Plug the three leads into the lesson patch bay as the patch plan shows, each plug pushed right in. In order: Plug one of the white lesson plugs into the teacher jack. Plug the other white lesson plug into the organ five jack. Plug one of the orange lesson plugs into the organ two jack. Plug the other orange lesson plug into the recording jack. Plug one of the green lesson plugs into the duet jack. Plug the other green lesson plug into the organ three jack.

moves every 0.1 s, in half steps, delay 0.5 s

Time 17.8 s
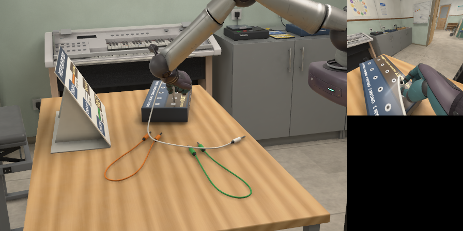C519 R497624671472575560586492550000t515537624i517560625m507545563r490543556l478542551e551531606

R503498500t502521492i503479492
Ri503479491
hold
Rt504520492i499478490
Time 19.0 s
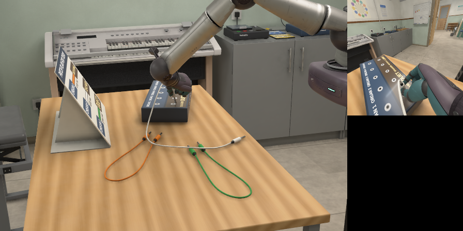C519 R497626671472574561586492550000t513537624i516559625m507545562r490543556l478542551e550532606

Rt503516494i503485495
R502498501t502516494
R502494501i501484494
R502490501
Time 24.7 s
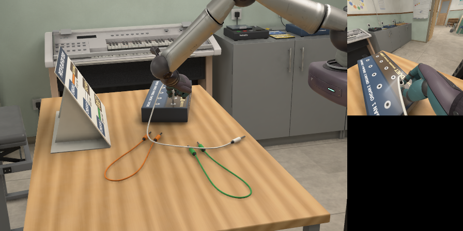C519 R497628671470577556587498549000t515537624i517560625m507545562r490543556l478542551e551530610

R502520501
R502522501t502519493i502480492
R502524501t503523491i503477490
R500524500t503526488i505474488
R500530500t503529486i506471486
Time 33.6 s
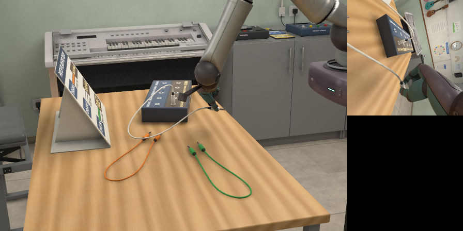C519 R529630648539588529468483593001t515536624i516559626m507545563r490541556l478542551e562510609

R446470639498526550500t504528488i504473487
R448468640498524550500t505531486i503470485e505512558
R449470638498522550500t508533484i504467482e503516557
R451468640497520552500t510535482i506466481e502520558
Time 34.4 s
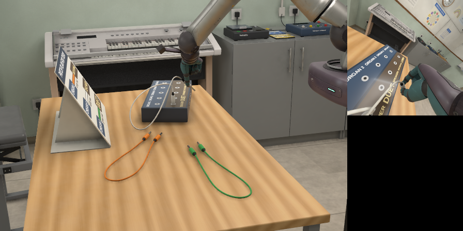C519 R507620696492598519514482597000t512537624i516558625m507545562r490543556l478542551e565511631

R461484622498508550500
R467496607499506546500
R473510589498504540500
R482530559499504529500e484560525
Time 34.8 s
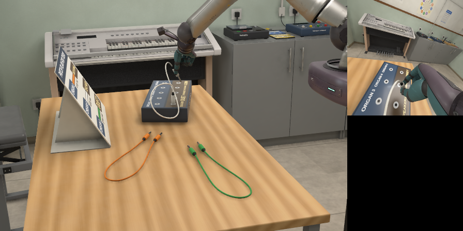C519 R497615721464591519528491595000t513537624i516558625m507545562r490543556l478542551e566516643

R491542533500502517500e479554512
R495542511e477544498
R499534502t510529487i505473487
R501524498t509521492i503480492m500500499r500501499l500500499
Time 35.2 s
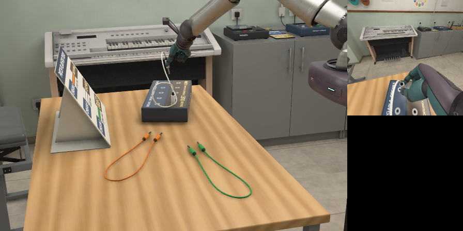C519 R490614741441578520534501594000t513537624i516558625m507545562r490543556l478542551e567525654

R504516498t508517494i502484494
R503506500
Rt502518494m500500501l500500501
hold
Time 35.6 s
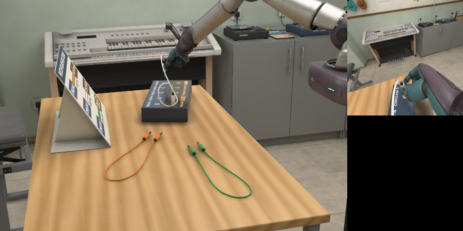C519 R488621746436574521534504594000t513537624i516559625m507545562r490543556l478542551e564533655

Rt500518494r500499501
hold
hold
Rt500518493
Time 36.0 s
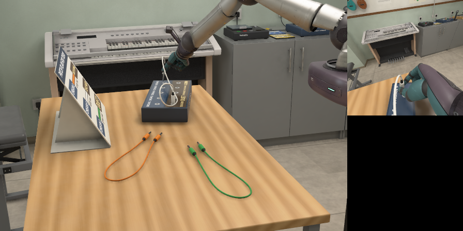C519 R488623746436574521534504594001t519536625i516559625m507545562r490544555l478542550e563535655

R502496497
R504496495
Rt499517494
hold
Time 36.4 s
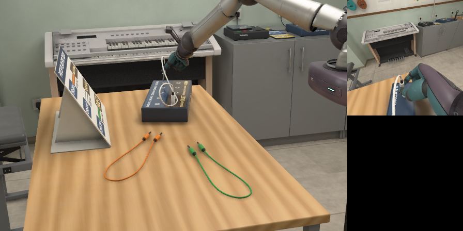C519 R488623746436574521534504594001t519536625i516559626m507545563r490543556l478542551e563535655

hold
hold
hold
hold
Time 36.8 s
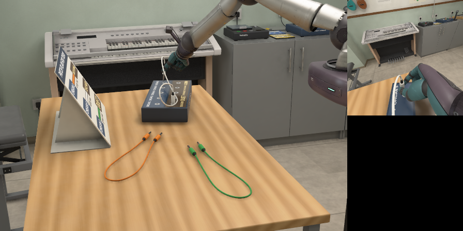C519 R489623745436574521535504594001t518536625i516559626m507545563r490543556l478542551e563534654

R501498496500500497500
R499500494500500493500
R499502494501500488500
R501504496502500487500
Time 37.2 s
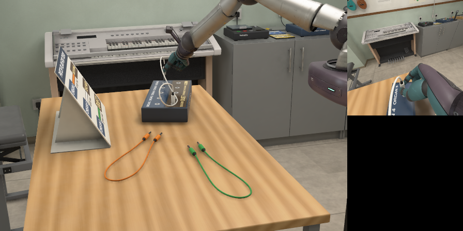C519 R489623745436574521534504594001t516536625i516559626m507545563r490543556l478542551e563534654

R501506496
R502508497
R502510497
R501512498
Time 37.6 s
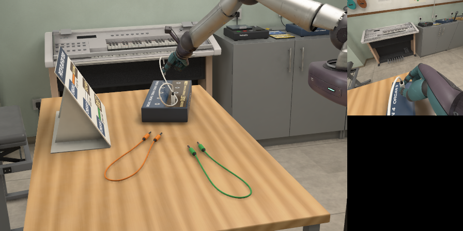C519 R488623745438576521535502594001t516536625i516559626m507545563r490543556l478542551e563535655

R503498500t501518493i503482493
Rt501521492i504479492
R504496498
hold
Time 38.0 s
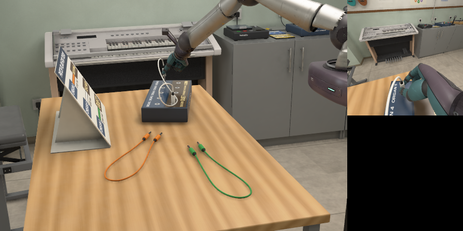C519 R488625744441578521535500594001t516536625i516559626m507545563r490543556l478542551e563536656

hold
hold
Rt505519493i500481492
Rt506517494i500483493
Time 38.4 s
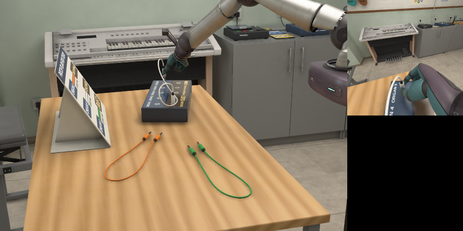C519 R488625744441578521535500594000t515537625i518559626m507545563r490543556l478542551e563536656

hold
hold
hold
hold
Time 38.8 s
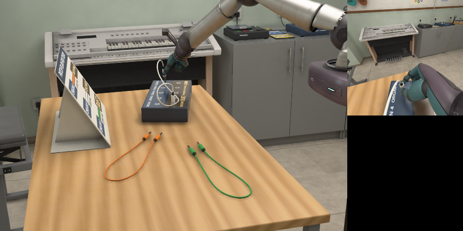C519 R488625744441578521535500594000t513537624i518559626m507545563r490543556l478542551e563536656

R501494498
R501488498
R503486500499500502500
R503490500495498504500
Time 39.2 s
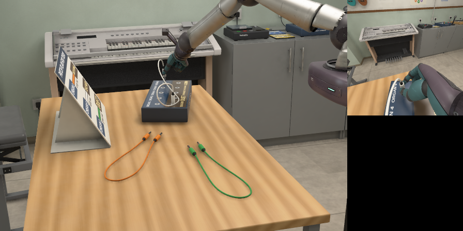C519 R488625744441578521535500594001t515537625i517559626m507545563r490543556l478542551e563536656

R504496501491498506500
R502496501490500507500
R503496502490500507500
R503496500490500507500
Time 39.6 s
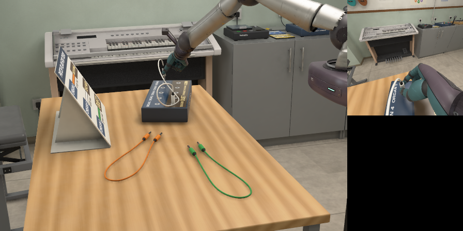C519 R488624744441578521535500594001t515537625i517559626m507545563r490543556l478542551e564535656

R504498501490500507500
R504498501489500509500t505517493
R502500501
R503502500495500504500
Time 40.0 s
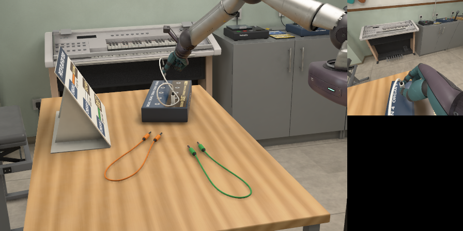C519 R488623745438577517534507594001t515537625i517559626m507545563r490543556l478542551e567534659

R501508498
R504510498499500502500
R501512498
R503512500
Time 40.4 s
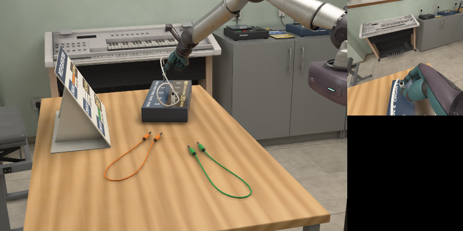C519 R488623745435575512534514593001t516536624i517559626m507545563r490543556l478542551e570533663

R501510498
R501498498t503520492i502481492
R502496497t502523491i502478491
hold
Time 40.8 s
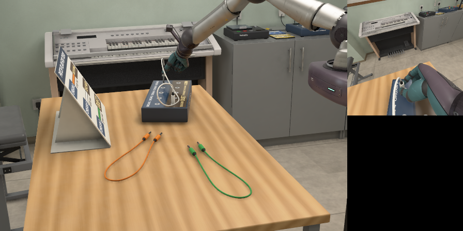C519 R488625745434575511534515593001t516536624i517559626m507545563r490543556l478542551e570535664

hold
Ri499477489
hold
Rt506519493i498478490
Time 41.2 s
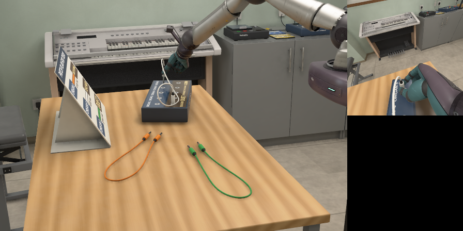C519 R488625745434574511533515593001t517536624i517559626m507545563r490543556l478542551e570535664

Rt507516494i499482493
Ri496482492
Rt508517494i495482492
Ri501484494
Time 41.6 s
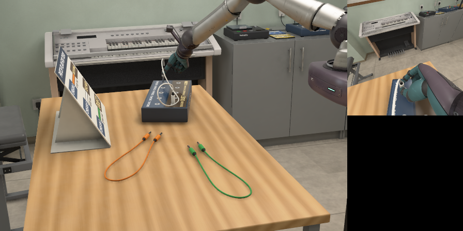C519 R488625745434574511533515593000t514537624i519559626m507545563r490543556l478542551e570535664

hold
Rt501518494
hold
Rt498517494
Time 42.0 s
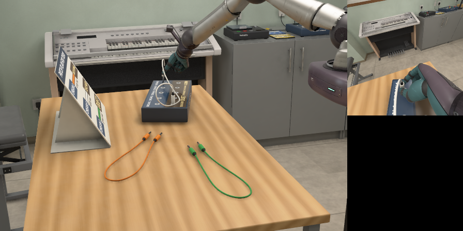C519 R488625745434575511534515593001t518536624i517558625m507545563r490543556l478542551e570535664

hold
R502492497
R502488497
R502484497t498516494
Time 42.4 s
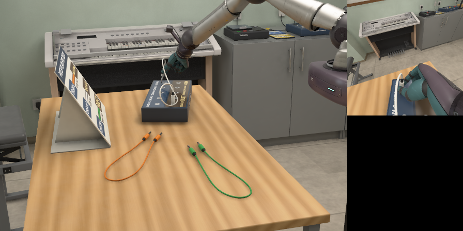C519 R488625745434575511533515593000t521537624i516559626m507545563r490543556l478542551e570535664

R502486497502500497500
R502490497506500492500t497516494i503483494
R502494497507500487500
R504496495508500486500
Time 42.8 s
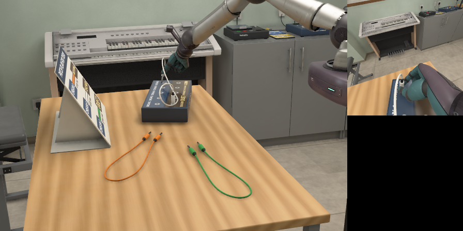C519 R488625745434575511534515593000t520537625i516559626m507545563r490543556l478542551e570534664

R504500495505500489500
R502504497
R501508498
R503510500
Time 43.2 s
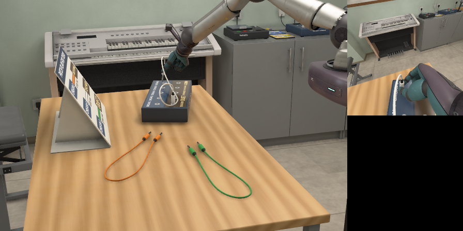C519 R488623745437577513534512593000t518537624i516559626m507545563r490543556l478542551e570533663

R503510500
R502512497
R501498498t499517493i503480492
R502496497t499521492i504476490
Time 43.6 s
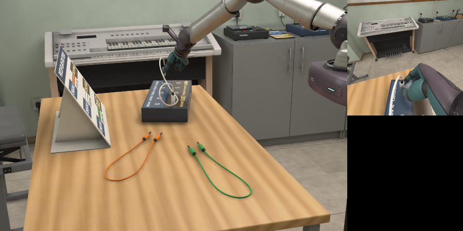C519 R489624744441579515534508594000t517537624i516560626m507545563r490543556l478542551e568534662

hold
Ri504477490
Rt501522491
hold
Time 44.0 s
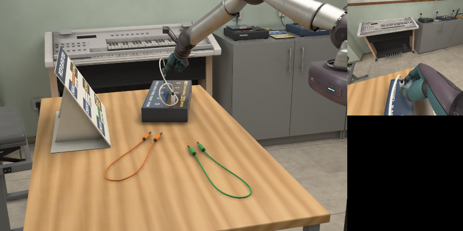C519 R489625744441579515534508594000t517537624i516559626m507545563r490543556l478542551e568535662

Rt507520493i500480491
Rt508516495i499483493
hold
Rt508517494
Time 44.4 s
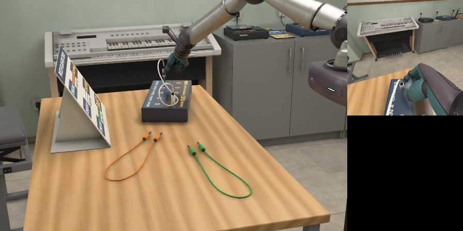C519 R489625744441579515535508594000t512537624i520558626m507545563r490543556l478542551e568535662

hold
Ri501484494
hold
hold
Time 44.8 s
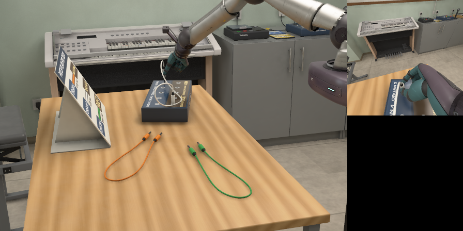C519 R489625744441579515535508594001t513536625i518558626m507545563r490543556l478542551e568535662

hold
hold
Rt501518493
hold
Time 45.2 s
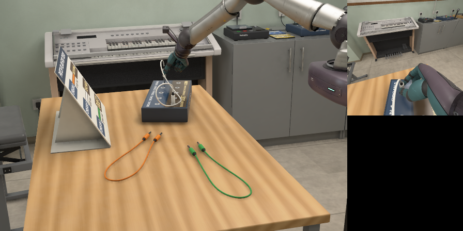C519 R489625744441579515535508594001t516536625i516558625m507545563r490543556l478542551e568535662

R503496500
R503492500t499517494
R503486500
R504484498
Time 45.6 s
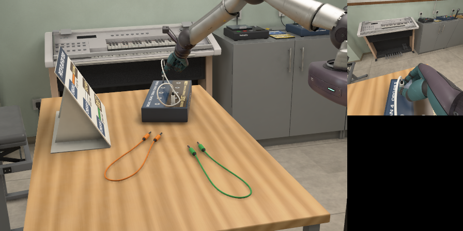C519 R488625744441579515534508594001t518536625i516558626m507545563r490543556l478542551e568535662

R503488500496498499500
R503492500491498499500
R503496502488498499500
R503498502490498497500
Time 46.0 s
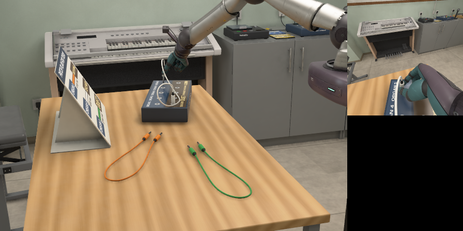C519 R489624744441579515534508594001t517536625i516559626m507545563r490543556l478542551e569534662

R503502500493500500500
R501506498
R502510497
R501512498
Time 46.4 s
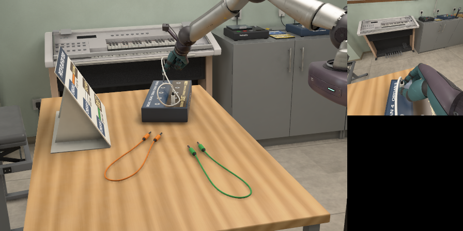C519 R489623745442580511534511593001t517536625i516559626m507545563r490543556l478542551e571534665

R503512500
R503510500
R501498498t499519493i503482493
R502496497t499523491i504478491
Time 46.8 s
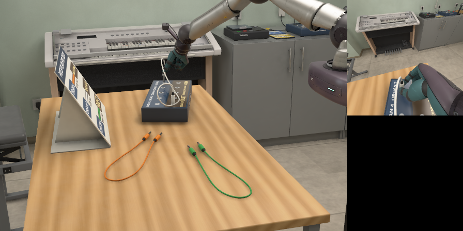C519 R489624745442581509534514593001t517536625i516559626m507545563r490543556l478542551e572535667

hold
Ri504478490
Rt501522491
hold
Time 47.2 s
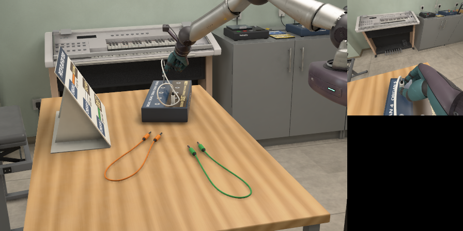C519 R489625745442581509534514593001t517536625i516558626m507545563r490543556l478542551e572536667

Rt503520492i504479491
R501496498t502516494i503483494
R501492498
R502494497514500498500
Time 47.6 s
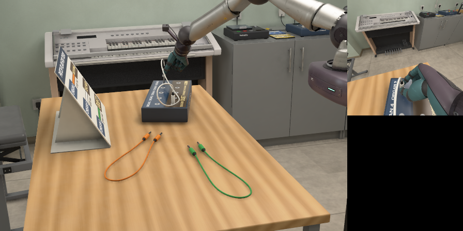C519 R489625745442581509534514593000t515537624i516558625m507545563r490543556l478542551e572536667

R504498495532500496500
R501500491535500496500
R499500494t502519493i503480492
Rt502521492i504478491
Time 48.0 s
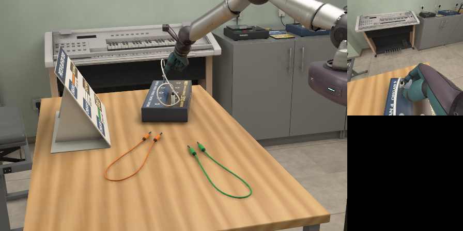C519 R489625745442581509534514593000t515537624i516559626m507545563r490543556l478542551e572536667

Rt502517494i503483493
hold
R502498497
hold
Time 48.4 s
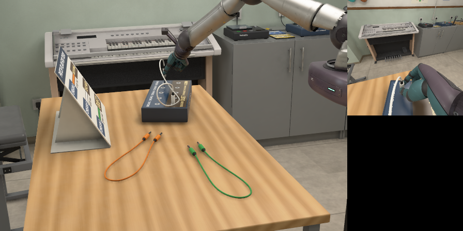C519 R489625744444580522534498594000t515537624i516559626m507545563r490543556l478542551e564535658

hold
hold
hold
R501500498
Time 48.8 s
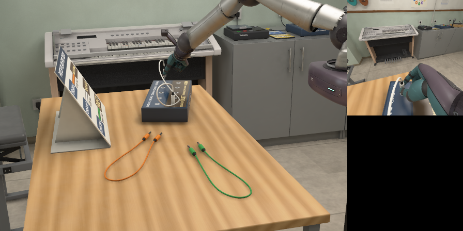C519 R489625745444579522534498594000t515537624i516559625m507545563r490543556l478542551e564536657

hold
R501502498
R504502498
R504502498
hold
R501500498
R501500498
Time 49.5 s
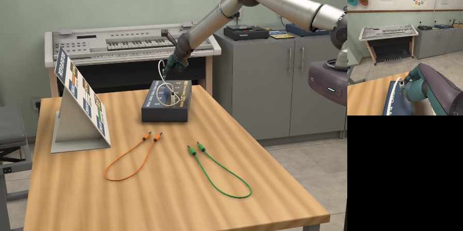C519 R489626745444579522534498594000t515537624i516559625m507545563r490543556l478542551e564536657

R503502500
hold
R503502500
hold
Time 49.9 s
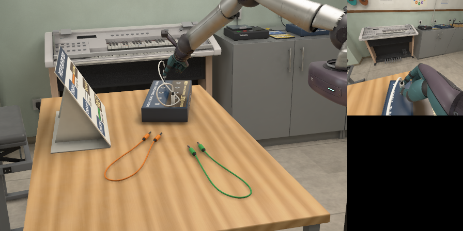C519 R489626745444579522534498594000t515537624i516559625m507545563r490543556l478542551e564537657

R502502497
hold
R502502497
R503502500
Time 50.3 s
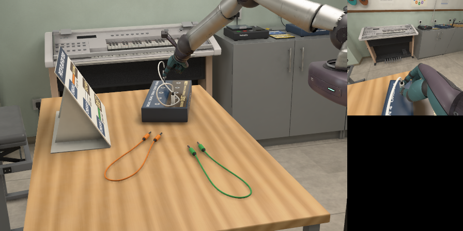C519 R489627745444579522534498594000t515537624i516559625m507545563r490543556l478542551e564537657

hold
hold
hold
R502498497t503521491i504479491
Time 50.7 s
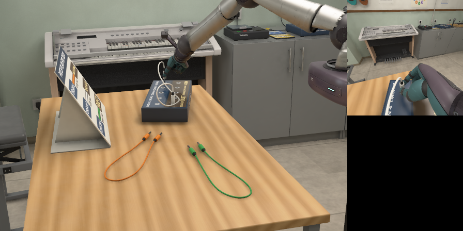C519 R489627745443579522534498594000t515537624i516559625m507545563r490543556l478542551e563537657

R502496497t503525489i505476489
Rt503526489i504474488
R503492500t502518494i503481493m500500499r499501499
R500492500t502516494i503483493
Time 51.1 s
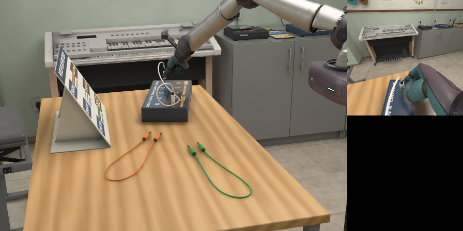C519 R489628745443579522534498594000t515537624i516559625m507545563r490543556l478542551e563538657

R500494500i502483493
hold
R501500498
R501502498
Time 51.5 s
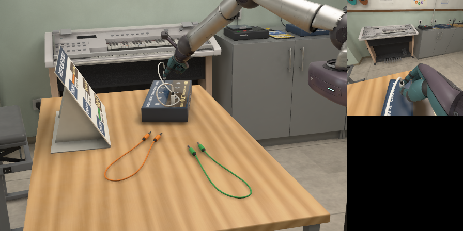C519 R489628744444580522534498594000t515537624i517559626m507545562r490543556l478542551e563537657

hold
R503502500
R502502497
hold
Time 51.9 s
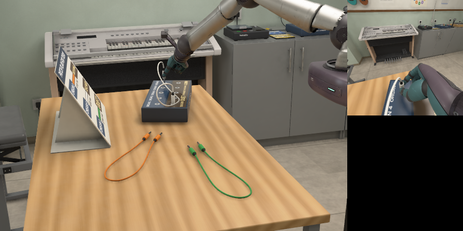C519 R488627745444579522534498594000t515536624i517558625m507545562r489544555l478542551e564537657

R503498500t503518493m500500501
R502496501t503522491i502479491r500499500
Rt503523490i503477490
R503498500t503517494i503484494
hold
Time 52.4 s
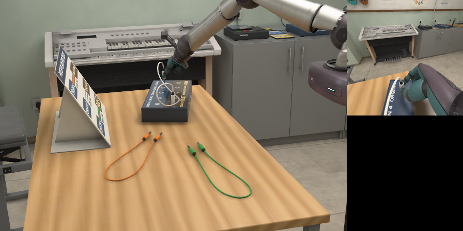C519 R488628745443579522534498594000t515536624i517558625m507545562r489544555l478542551e563538657

R501500498
R501500498t502517494
hold
R504502498
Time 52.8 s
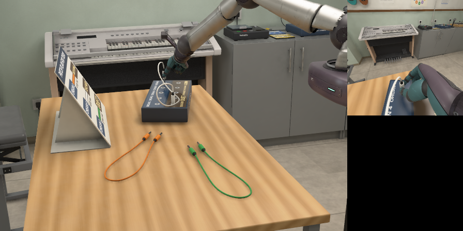C519 R488628745444580522534498594000t515537624i516558625m507545563r489543556l478542551e564538658

Ri503483494
R504504498t502521492i503479492
Rt503525489i504476489
R503502500t503528487i505473487
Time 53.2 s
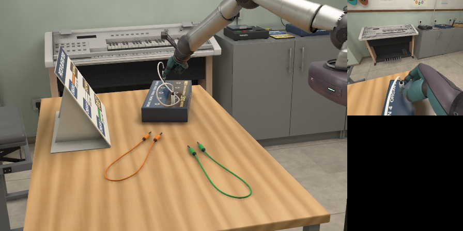C519 R488628745444579522534498594000t516536624i516559625m507545563r490543556l478542551e563538658

R501500498t504532485i506470484
R501498498t504534483i507467482
Rt504535482i506467481
Rt504534482i506468482
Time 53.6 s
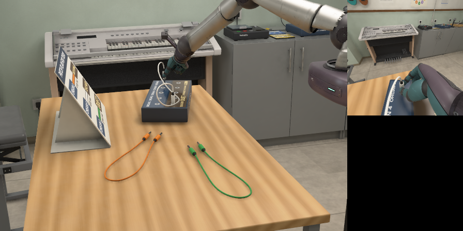C519 R489628745443579522534498594000t516537624i516558625m507545563r490543556l478542551e563538657

Rt503527488i505475488m500500499r500501500
R504496498t502518493i503482493r500501499l501500499
Rt502516494i503484494
R501494498
